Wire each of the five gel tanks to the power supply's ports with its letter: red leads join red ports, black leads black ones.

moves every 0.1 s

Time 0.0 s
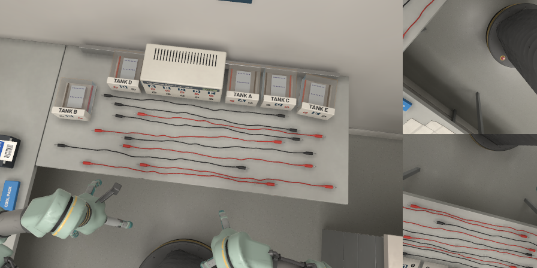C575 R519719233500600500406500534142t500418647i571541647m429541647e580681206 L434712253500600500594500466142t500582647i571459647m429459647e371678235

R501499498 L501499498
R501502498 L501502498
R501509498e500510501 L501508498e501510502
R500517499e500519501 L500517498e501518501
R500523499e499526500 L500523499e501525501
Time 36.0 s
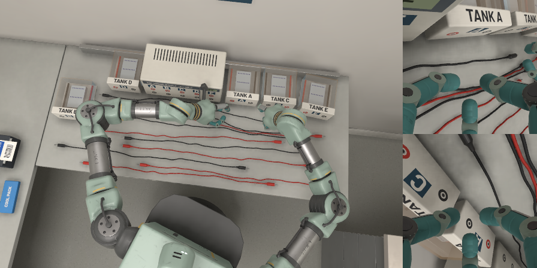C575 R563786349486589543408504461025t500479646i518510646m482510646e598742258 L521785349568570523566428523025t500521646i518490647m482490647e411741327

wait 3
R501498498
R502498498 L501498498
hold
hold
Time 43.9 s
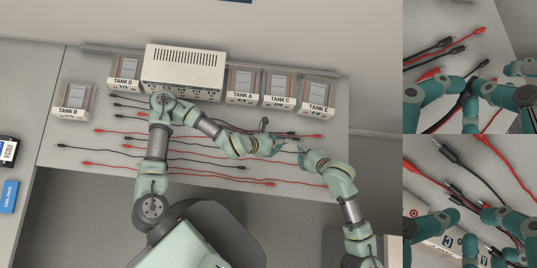C575 R596784310487587547402497480025t500480646i518511646m482510646e618744214 L573784318577561518562421502008t500511645i513494645m490495645e466750341

B501495513
B502492523
B502489533
B503485542
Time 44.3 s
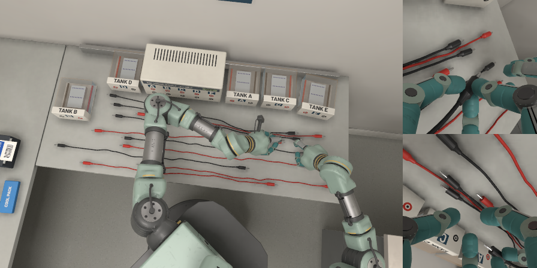C575 R592784314484587547403497474025t500480646i518511646m482510646e620744220 L569784321576561523562421505008t500511645i513494645m490495645e461750337

Li488506494m515506492 B504482551
R500498498 B505479559
B505477566
B506474572
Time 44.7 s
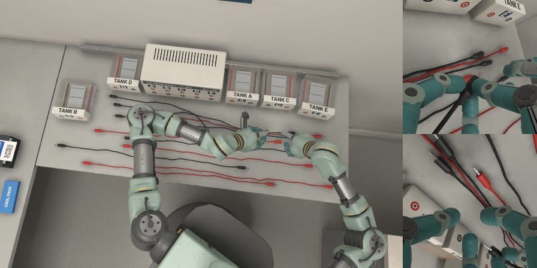C575 R581784324477587543409497459025t500480646i518511646m482510646e623744235 L557784327571561535560421515008t500511645i514494645m491495646e447750326

B507473577
B507471581
B507471584
Lt500493497i487505493m514506491 B507470586
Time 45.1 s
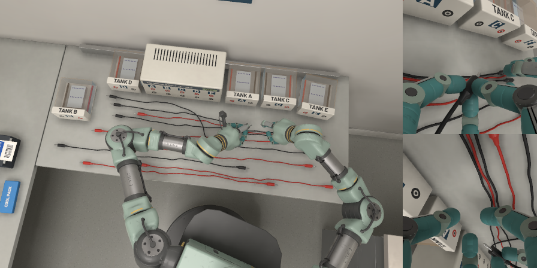C575 R562784335468587537421497439025t500480646i518511646m482510646e624744258 L538784332562561550555421528008t500511645i514494645m491495646e432750307

B508470587
B508469586
B508470584
B507471582
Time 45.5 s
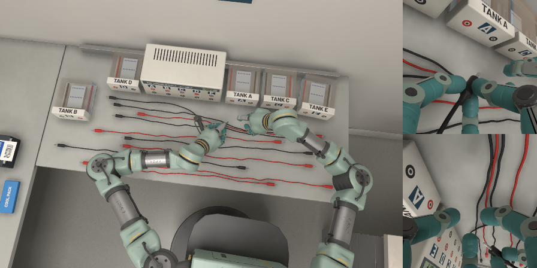C575 R543784341461587529435497424025t500480646i518511646m482510646e618744282 L520784333550561562548421539008t500511645i514494644m491495645e420750282

B506473578
B506475572
B506477566
B505479559
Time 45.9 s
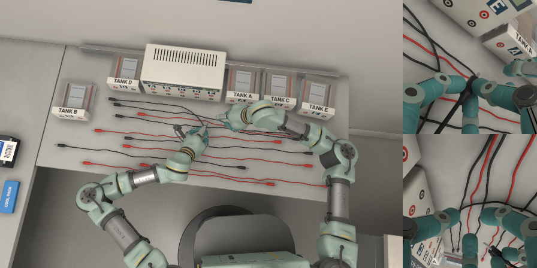C575 R520784342455587519455497411025t500480646i518511646m482510646e609744301 L500784330533561572537421549008t500511645i514494644m491495645e415750260

B504482552
B503485543
B502488533
B501491523
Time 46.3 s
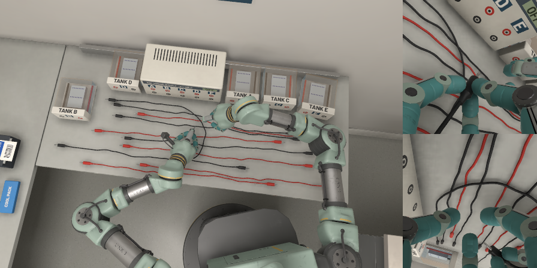C575 R509784341453587514466496406025t500480646i518511646m482510646e602744311 L490784326525561575531421554008t500511645i514494644m491495645e415750246

B501495514
Li486504493
hold
hold
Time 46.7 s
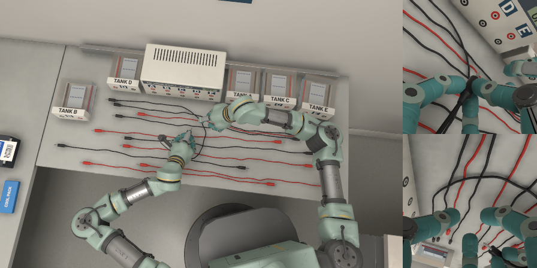C575 R506784341452587512470497405025t500480646i518511646m482510646e600744313 L487784325522561576529421555008t500511645i513494644m491495646e415750243

hold
hold
hold
hold
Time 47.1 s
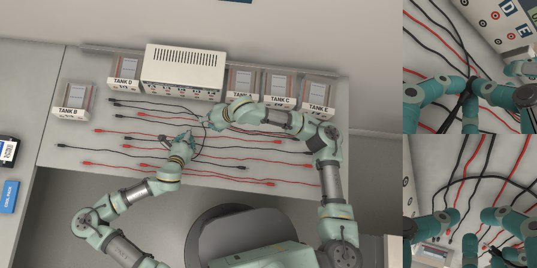C575 R506784341452587512469497405025t500480646i518511646m482510646e600744313 L487784325522561576529421555008t500511645i513494644m490495646e415750243

R510491507503497497500 L518501504502498500500
R520483515505494494500 L535503510504497501500
R532476525508492492500 L554506515506495501500
R539475531509491491500 L563507518507495502500
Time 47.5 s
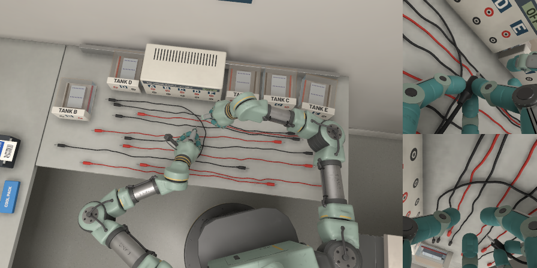C575 R510781344456589514474502404025t500480646i518511646m482510646e602741313 L494785327520559578528420553008t500511645i513494644m491495646e421754249

R544477534509490490500 L568508519508494502500
R545480536509490490500 L570507519508494502500
R546485536509489490500 L570507519508494501500
R547490537509490490500 L570507519508494501500
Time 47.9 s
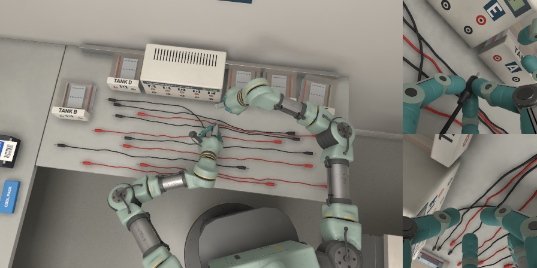C575 R523775356463591518484513402025t500480646i518511646m482510646e606735314 L514787334514553584527417548008t500511645i513494644m491495646e440764264

R547495538510490490500 L569508520508494501500
R547501538510490489500 L569510520508495501500
R545508537510490489500 L568512522508495501500i487504494m515507491
R542516534509490490500 L564516523508495501500
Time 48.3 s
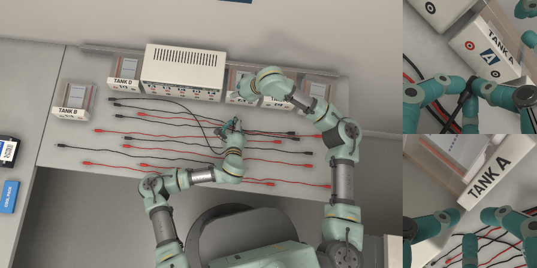C575 R535774366469592523495523403025t500480646i518511646m482510646e610734313 L532790340509547588525414544008t500511645i513494644m491495646e463771272

R534525527509491491500 L552522526507495501500
R525531519508492492500 L538527525506496501500
R514530510 L522521519
R506525503
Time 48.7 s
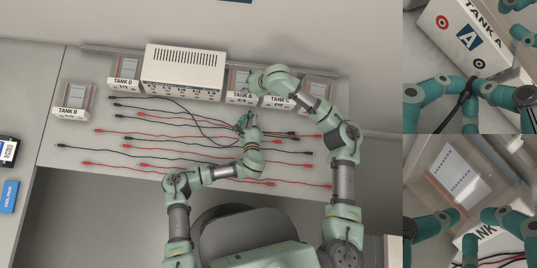C575 R546783375476593529508531405025t500480646i518511646m482510646e613739312 L549798350503541591524411539008t500511645i513494645m491495646e480774274

R501518500 L503504504
R500514499 L500501500501500500500
R499509499
hold
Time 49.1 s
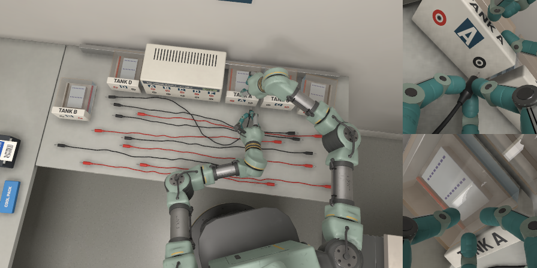C575 R547788376477593530509533406024t500480646i518510646m483509646e613742312 L550799351503540592524411538008t500511645i513494645m491495646e481774275

R499504498500500499500
Ri500502501m499504501
hold
R499502497i501503502m499505502 L499498499
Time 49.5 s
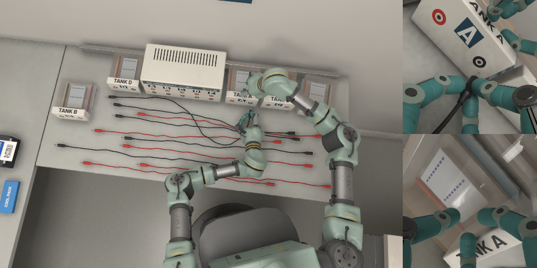C575 R547788376477593530509533406023t500480646i516508646m483508646e613742312 L550799351503540592524411538008t500511645i513494645m491495646e481774275

Ri502504502
Rm499506502
Ri502505502 L498498499
Ri503505502m499507502 L497498499
hold
Ri503506502m498508502
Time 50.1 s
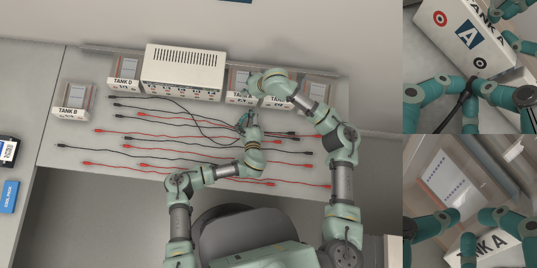C575 R547788376477593530509533406023t500480646i517508646m483508646e613742312 L549799351503540592524411538008t500511645i513494645m491495646e481774275

hold
Ri503506502m498508502
Ri504506503m498509502
Ri504507503 Lt500494497m516506490
R500504497 L500499501500499500500
R501506497m498509502 L500499504500496500500
R502508498i505507503 L500499506501494500500i486504493
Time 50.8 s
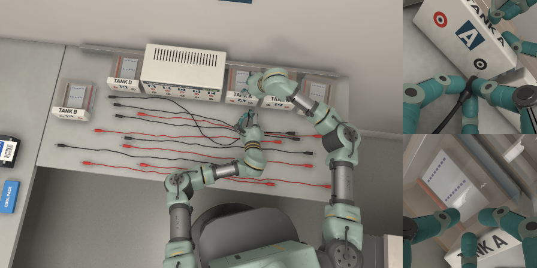C575 R547788377477592530509533406023t500480646i516509646m483509647e613742312 L549799351503540592524411538008t500511645i513494645m491495645e481774275

Rm497510501 L501499507501492500500
Ri506507503 L501499507501493500500
Ri507507503 L500499507
Rm499510502 L500499507
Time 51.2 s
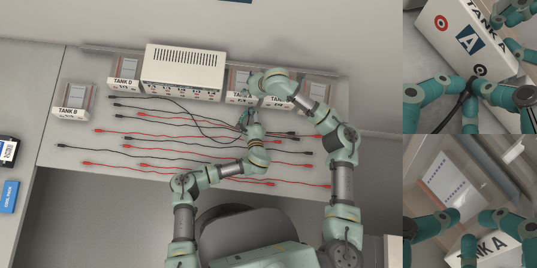C575 R548788377477592531509533406024t500480646i515510646m481510646e613742312 L549799354496539592521410539008t500511645i513494645m491495645e486775275

Ri509507503 L500499507
Rm500510502 L501498507
Ri510507504 L501498507
Ri510507504 L501498507
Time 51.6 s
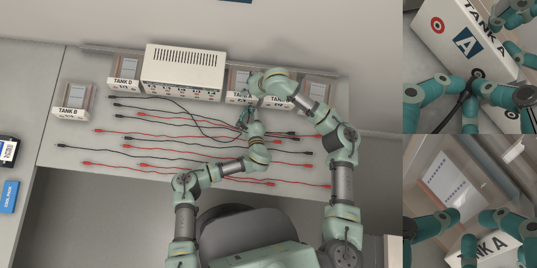C575 R547788377476592530509533406024t500480646i515510645m481510646e613742312 L549799356495539592521410539008t500511645i513494644m491495645e487774275

Ri511507504 L500499507
Rm500511502 L500499507
Ri512508505m500511503 Li486505493
hold
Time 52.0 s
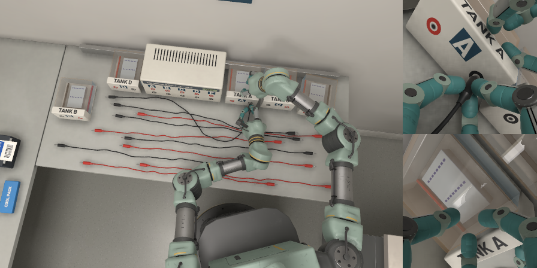C575 R547788377476592530509533406024t500480646i516510646m482509646e613742312 L550799358495539592521410539008t500510645i513493644m491495645e488773276

Ri512508505 Lm515507491
Ri512508505m500512502
hold
R501508497i513508504
Lt500497499i493503497m508504496
R502508498 L499498501t500501500i499500500m501500500
Ri514508505 L499498500t500502500i501499500m499499500
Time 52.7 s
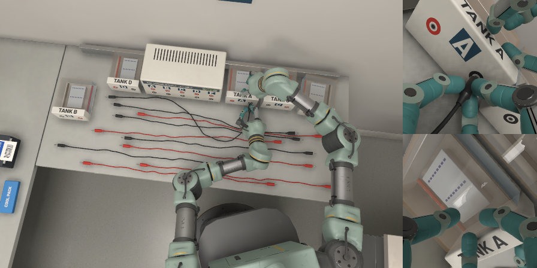C575 R547788377476592531508533406024t500480646i517510646m482510647e613742312 L550799358495539592521410539009t500511645i514493645m490494646e488773276

Rm499512501 Lt500502500i501499500m498499500
Rm499512501 L498498496500501500500
L497496490500504500500t500501500
Ri515507505m500512501 L496495486499506500500t500499500i499500500m503502499
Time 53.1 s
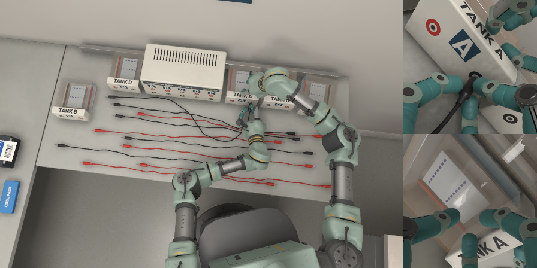C575 R547788377476592530508533406025t500480646i516511646m482510647e613742312 L550799357495539592521410539013t500513645i515492645m488493646e487773276

Ri516507505 L495496485499508500500t500491496i488506494m514508492
L496497487499507500500t500484491i479511487m523513484
Ri517507505 L497498491t500480487i475514481m527515478
Lt500484490i479511484m524514480
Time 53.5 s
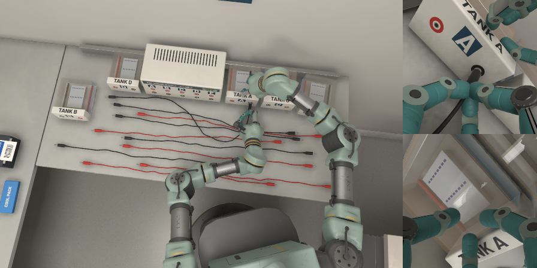C575 R547788377476592530508533406025t500480646i516511646m482511647e613742312 L549798354503540592524411538000t500506642i506497641m495497643e481773275

Ri517506505 L500498497t500487493i484508489m520512485
Ri518506505 L500499499t500505503i504497504m498499502
L501499501t500494497i490505495m512507492
Rm501511500 L500499504t500504503i504497504m494498503
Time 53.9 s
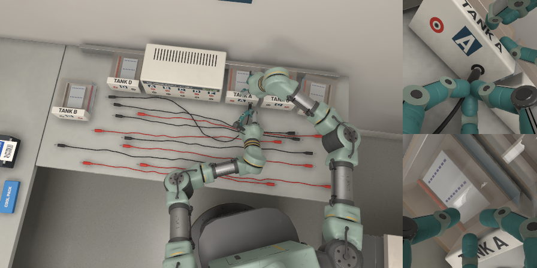C575 R547788377476592530508533406025t500480646i516511646m482511647e613742312 L549798353503540592524411538000t500508644i508497643m494496644e481773275

R501508496i518506505 L499498507t500502503i502498504
Ri519506506m500511501 L498498509t500499500i498500500m504502499
R501508496 L499498510t500497498i496502498m507504497
Ri519507506 L499498509t500497498i495503497m507505497
